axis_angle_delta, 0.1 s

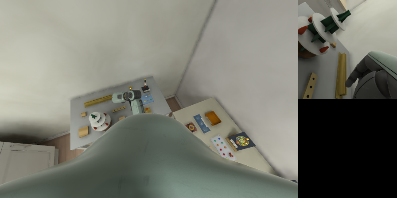R 506 249 963, 38 17 -91, -4 99 16, 23, tips 19 27 149, 20 86 150, 8 53 90, -14 48 79. Base. Camera 96 -1 1718, 49 0 -87, -1 -100 0

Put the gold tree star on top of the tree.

position: 5.1 -1.0 -1.2; rotation: 0.00 0.14 -0.99 14.1; gripper: 2.3; thumb: 0.0 0.0 0.0; index: 0.0 0.0 0.0; middle: 0.0 0.0 -0.1; ring: 0.0 0.0 -0.1
base: 0.0 0.0 0.0
